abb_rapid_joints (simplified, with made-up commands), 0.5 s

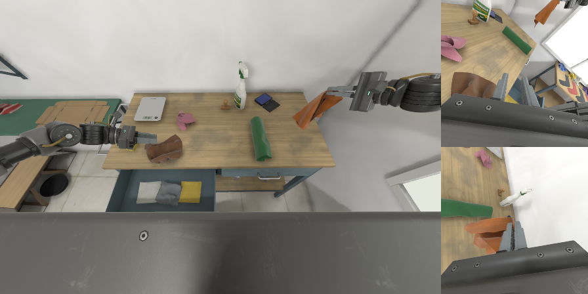R joints 75 83 -76 113 -29 8 13, 560 -398 1227, 68 56 -48, 56 3 82, 4. L joints 49 68 -73 99 -28 35 66, 479 288 1045, 18 -89 -42, -87 -34 35, 27. Torso joints 893. Base. Head 0 59. Camera 118 0 1573, 52 0 -86, 0 -100 0
T_ROB_R: MoveAbsJ [74.8,83.4,-75.6,112.5,-29.4,8.2,13.0], v10, fine, tool0;
T_ROB_R: g_MoveTo 3.8;
T_ROB_L: MoveAbsJ [48.6,68.0,-73.3,98.7,-28.3,34.8,66.4], v10, fine, tool0;
T_ROB_L: g_MoveTo 26.8;
Set_torso [893.0];
Set_base [0.0,0.0,0.0];
Set_head [-0.1,58.9];

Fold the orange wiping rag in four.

T_ROB_R: MoveAbsJ [82.6,77.9,-78.6,122.3,-28.3,-2.8,21.0], v200, fine, tool0;
T_ROB_R: g_MoveTo 5.9;
T_ROB_L: MoveAbsJ [53.6,58.5,-75.4,88.5,-29.4,43.5,51.5], v150, fine, tool0;
